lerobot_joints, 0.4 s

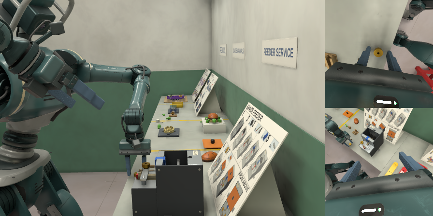R joints -12 68 54 127 -69 90 -21, 343 -336 1161, 51 54 -67, 78 -63 8, 110. L joints 84 36 -116 118 -110 67 1, 338 123 820, 0 0 -100, -100 -6 0, 46. Torso joints 415. Base. Camera 606 -964 1263, -15 97 -18, 99 14 -4
{"right_j1.pos": -11.8, "right_j2.pos": 67.6, "right_j3.pos": 53.8, "right_j4.pos": 126.7, "right_j5.pos": -69.3, "right_j6.pos": 89.7, "right_j7.pos": -21.0, "right_grip.pos": 100, "left_j1.pos": 83.6, "left_j2.pos": 35.8, "left_j3.pos": -115.9, "left_j4.pos": 118.3, "left_j5.pos": -109.8, "left_j6.pos": 66.9, "left_j7.pos": 1.3, "left_grip.pos": 41, "t1.pos": 414.8, "forward.pos": 0.0, "left.pos": 0.0, "turn_left.pos": 0.0}

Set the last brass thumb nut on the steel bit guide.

{"right_j1.pos": -11.8, "right_j2.pos": 67.6, "right_j3.pos": 53.8, "right_j4.pos": 126.7, "right_j5.pos": -69.3, "right_j6.pos": 89.7, "right_j7.pos": -21.0, "right_grip.pos": 100, "left_j1.pos": 83.6, "left_j2.pos": 35.8, "left_j3.pos": -115.9, "left_j4.pos": 118.3, "left_j5.pos": -109.9, "left_j6.pos": 66.9, "left_j7.pos": 1.4, "left_grip.pos": 5, "t1.pos": 414.8, "forward.pos": -0.1, "left.pos": 0.1, "turn_left.pos": 0.0}
